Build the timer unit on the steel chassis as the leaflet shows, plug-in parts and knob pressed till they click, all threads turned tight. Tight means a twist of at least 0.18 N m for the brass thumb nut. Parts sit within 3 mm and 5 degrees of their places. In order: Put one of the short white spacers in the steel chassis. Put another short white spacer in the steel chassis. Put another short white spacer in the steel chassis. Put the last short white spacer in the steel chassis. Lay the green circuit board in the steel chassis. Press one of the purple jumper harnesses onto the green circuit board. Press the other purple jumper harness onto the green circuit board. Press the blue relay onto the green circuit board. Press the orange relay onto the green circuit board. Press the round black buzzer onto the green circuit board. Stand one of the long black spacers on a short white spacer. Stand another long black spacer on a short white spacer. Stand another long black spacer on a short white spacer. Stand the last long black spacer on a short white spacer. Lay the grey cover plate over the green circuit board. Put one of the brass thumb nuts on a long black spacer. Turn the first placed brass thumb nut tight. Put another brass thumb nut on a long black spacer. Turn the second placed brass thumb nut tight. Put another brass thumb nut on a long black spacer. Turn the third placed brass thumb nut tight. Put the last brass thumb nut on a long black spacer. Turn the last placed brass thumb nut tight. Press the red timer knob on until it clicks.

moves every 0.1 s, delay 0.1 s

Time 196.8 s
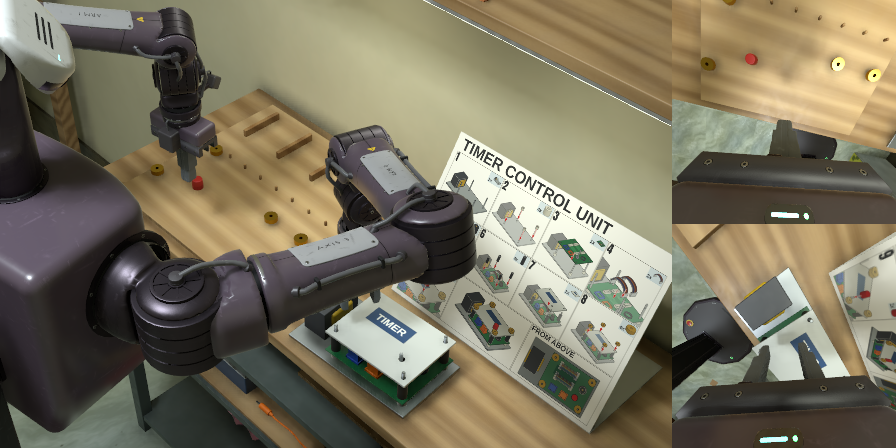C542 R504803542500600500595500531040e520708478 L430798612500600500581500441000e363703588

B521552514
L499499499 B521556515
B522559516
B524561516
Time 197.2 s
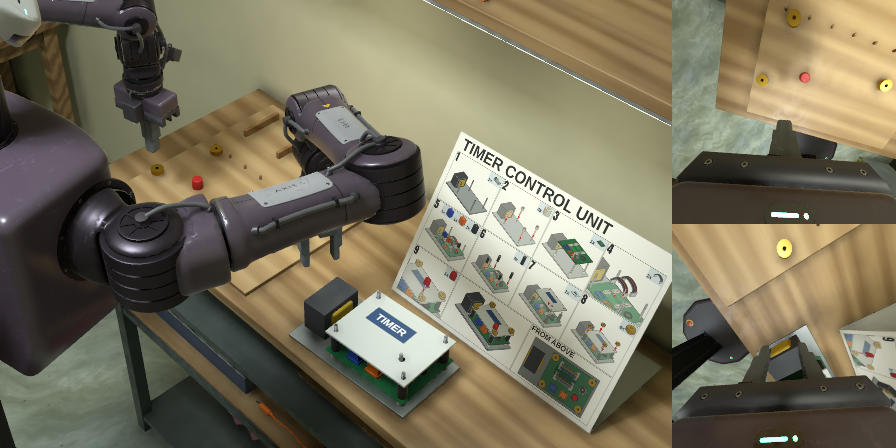C542 R489803564500600500594500534040e510708498 L412799632500600500583500444000e348703603

B525562517
B524561517
B523560516
B522558515
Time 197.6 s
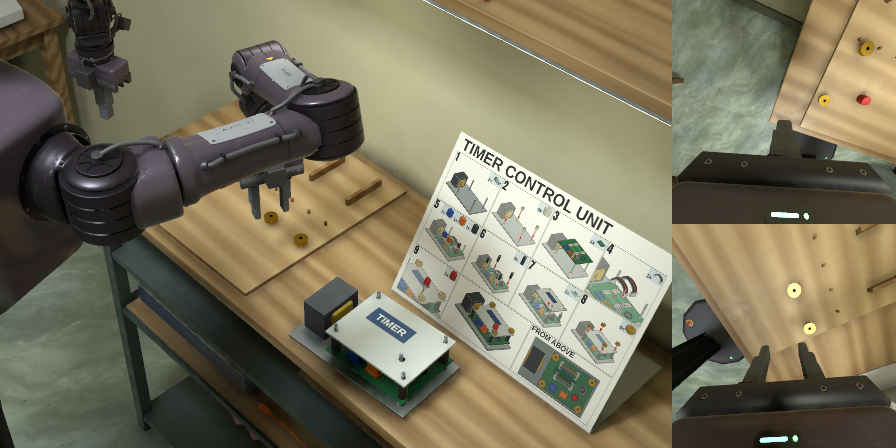C542 R465803598500600500592500540040e487708536 L384799661500600500586500449000e319703631

B521554515
B519549514
B517543512
B515537509
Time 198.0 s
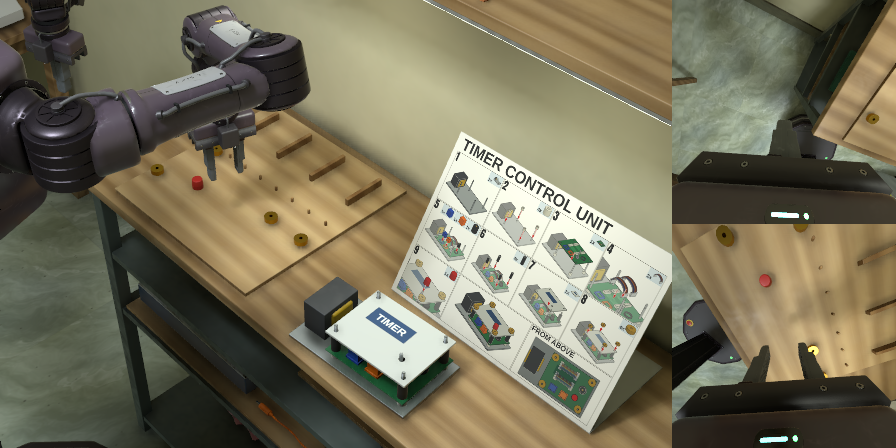C542 R444803622500600500590500544040e471708560 L361799681500600500588500453000e299703647

B512529508
B509521506
B505513504
B502506501
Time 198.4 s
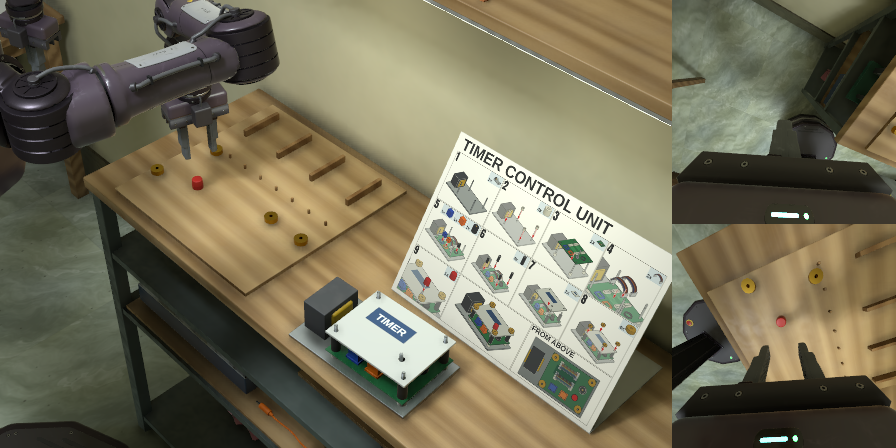C542 R434803634500600500589500546040e463708571 L350799691500600500589500455000e290703655

hold
hold
hold
hold
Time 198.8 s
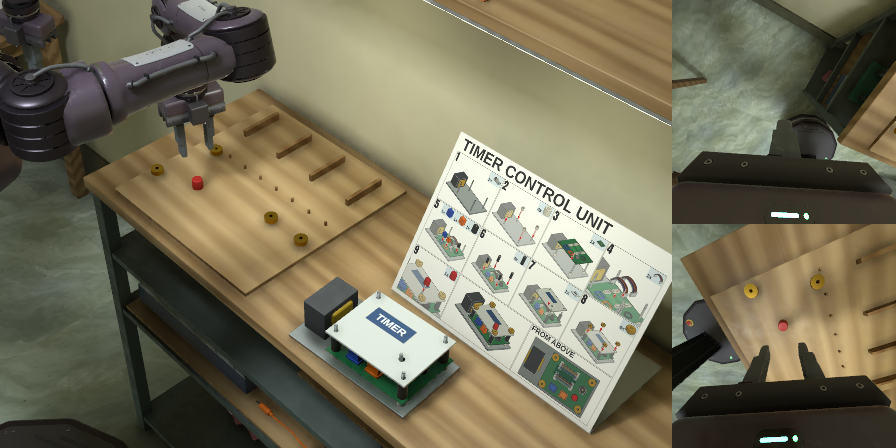C542 R434803634500600500589500546040e463708571 L350798691500600500589500455000e290703655

hold
hold
hold
hold
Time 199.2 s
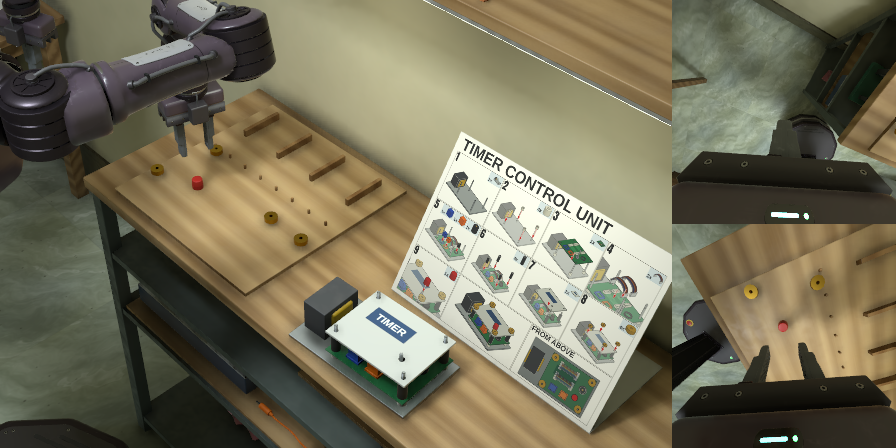C542 R434803634500600500589500546040e463708571 L349799692500600500589500455000e290703655

R490502504500484500500
R479505510500467500500
R474507514500459500500
R474508514500458500500e480498524
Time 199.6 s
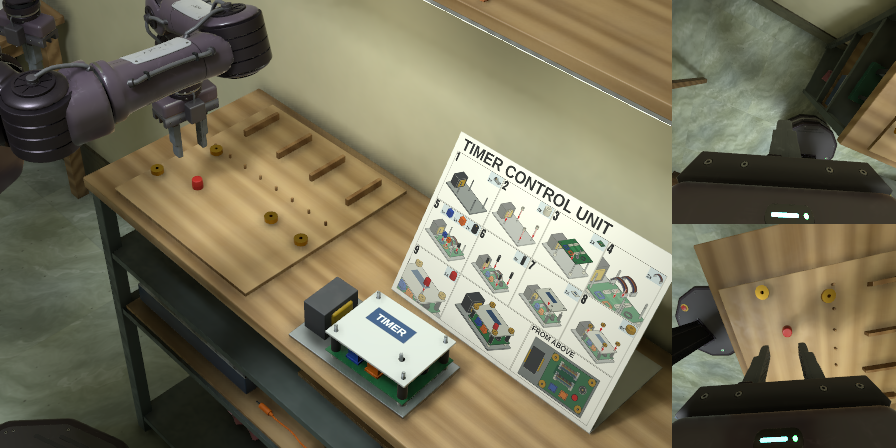C542 R430805636500600500575500566040e460708575 L350798691500600500589500455000e290703655

R475510513501457500500e478498523
R477512512501457500500e478498522
R479516510500457500500
R481520508500458500500
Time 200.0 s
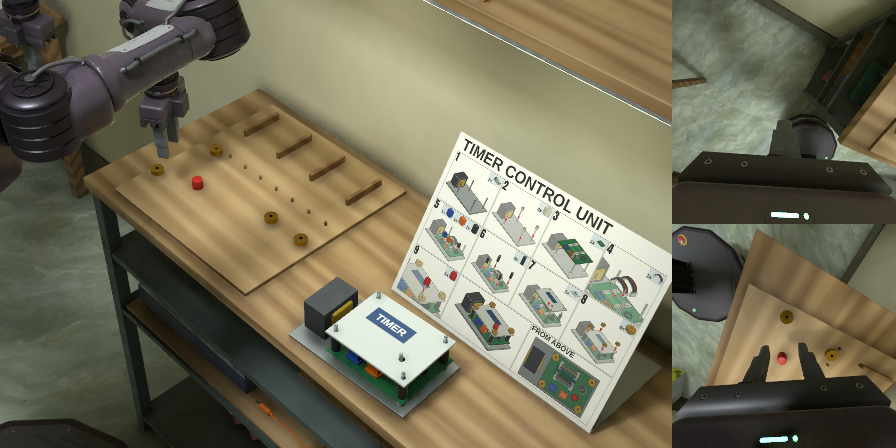C542 R419809643500600500518500598040e451707585 L349798692500600500589500455000e290703655

R486522506501460500500
R492521504501465500500
R498512501501480500500
R500503498501494500500
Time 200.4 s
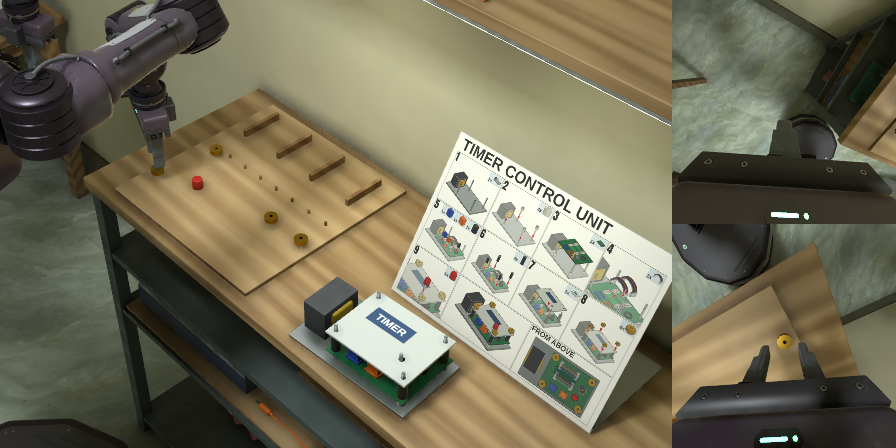C542 R412819647500600500459500591040e443709592 L349799692500600500589500455000e290703655

hold
hold
R500505499
R499512499
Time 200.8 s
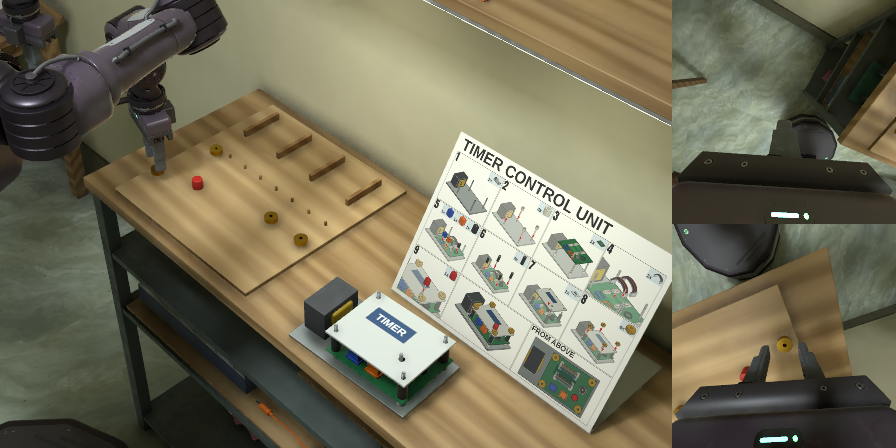C542 R412820646500600500454500589040e443709592 L349799692500600500589500455000e290703655

R499513499
R500510499500500500460
R501505498
R501502498
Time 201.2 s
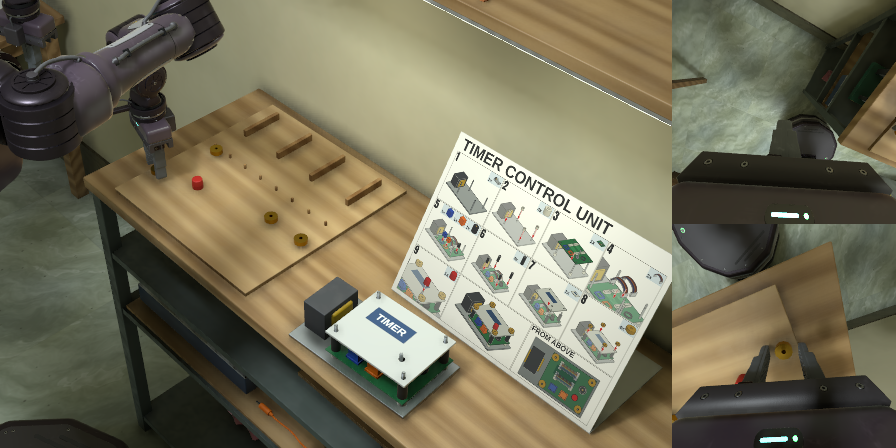C542 R412826646500600500454500589040e441713593 L349799692500600500589500455000e290703655

hold
hold
hold
hold
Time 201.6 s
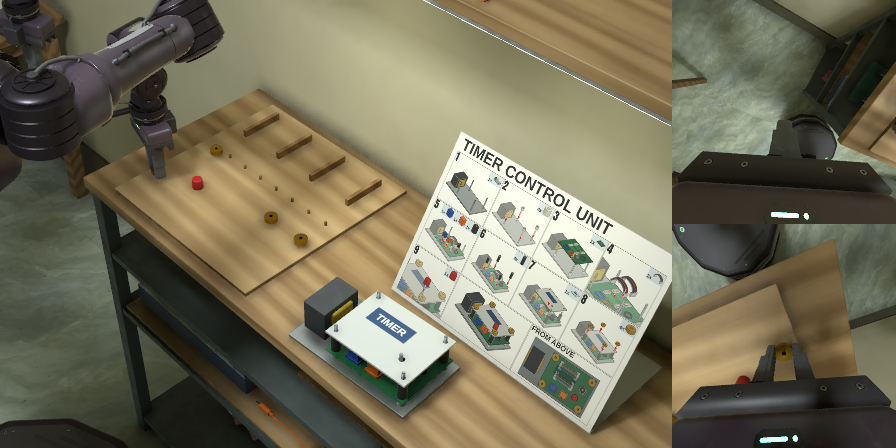C542 R412826646500600500454500589023e442713593 L349799692500600500589500455000e290703655

hold
R500486498e500490501
R502472497
R506461493500496500500
R511457488499492500500
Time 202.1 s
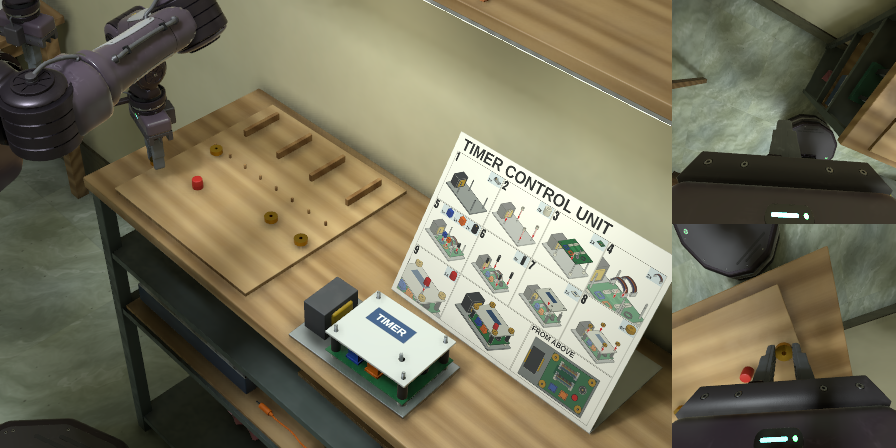C542 R413816645500600500452500588023e445705590 L349799692500600500589500455000e290703655

R519460481499488501500
R527468474500485501500
R533479469500484500500e524479471
R536488466500484500500e522484470
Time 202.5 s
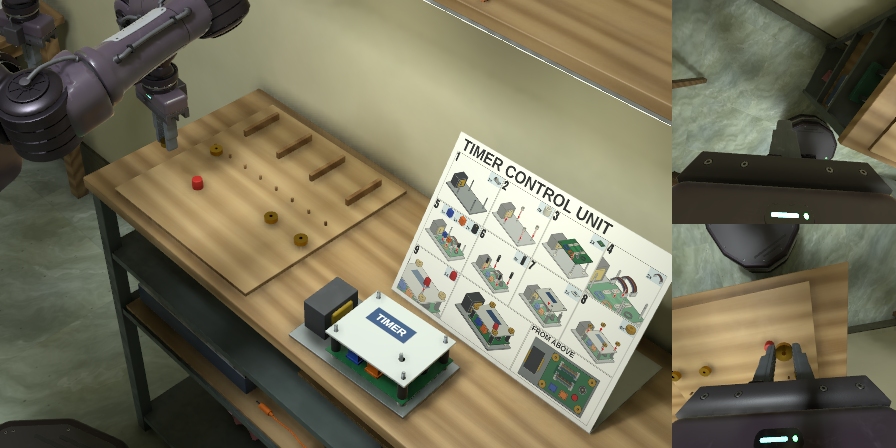C542 R424801635500600500435500576023e456694578 L349799692500600500589500455000e290703655

R536495464500485500500e525496466
R536498464500485500500e526505462
R537500464500484500500e525510459
R537500464500484500500e522513458
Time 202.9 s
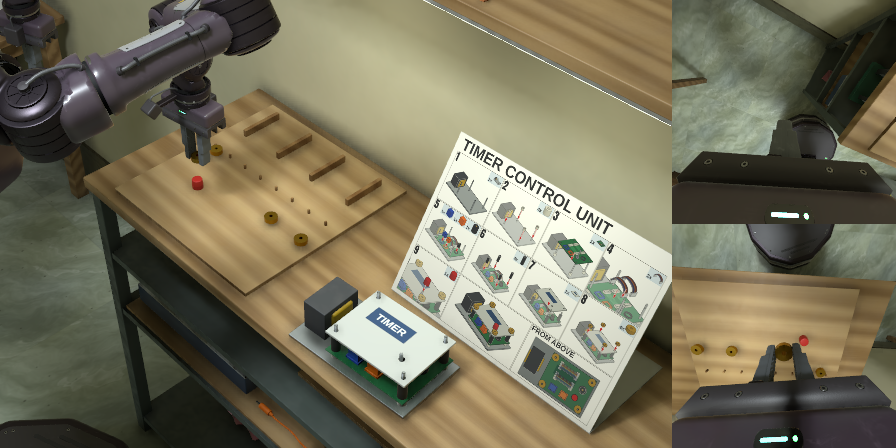C542 R440800619499600500418499558023e467694560 L349799692500600500589500455000e290703655

R537500464500484500500e518513457
R537500465500484499500e514513457
R537499465500484499500e510512458
R536499464499484500500
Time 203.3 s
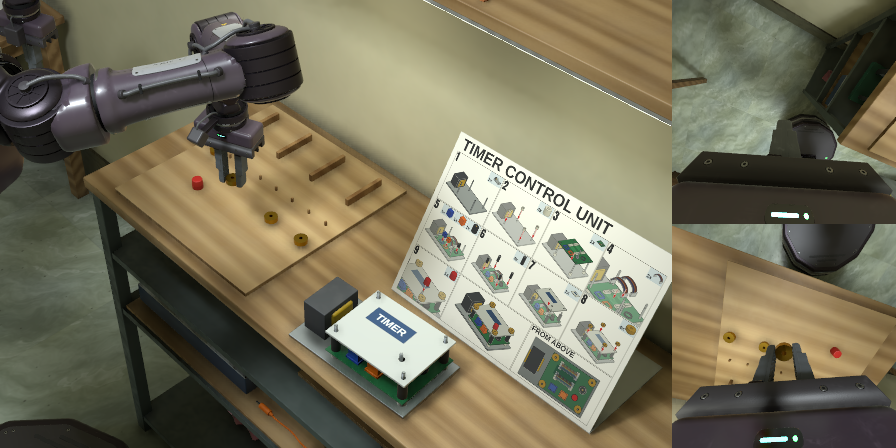C542 R457800604500600500407500536023e474699538 L350798691500600500589500455000e290703655

R536499465500484500500
R536499465500484499500
R536499465500484499500e498513464
R536500464500484500500
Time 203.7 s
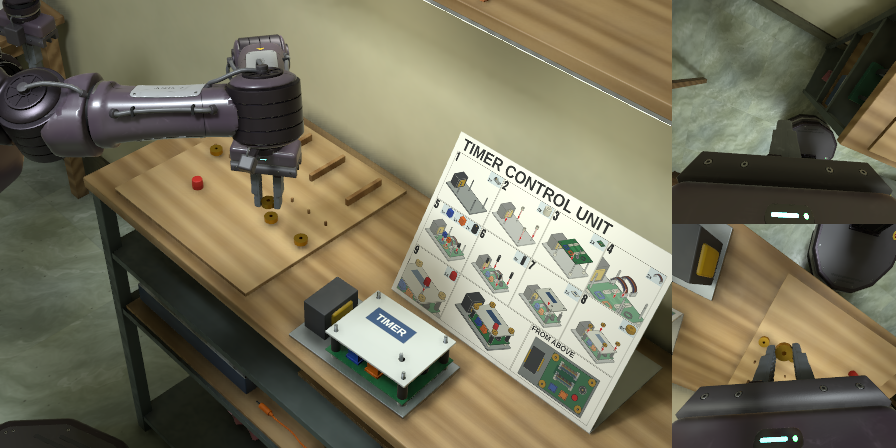C542 R471800590500600500401500515023e475702524 L350798691500600500589500455000e290703655

R536499464500484500500
R536498466500484499500
R536499465499484499500
R536499465499484499500
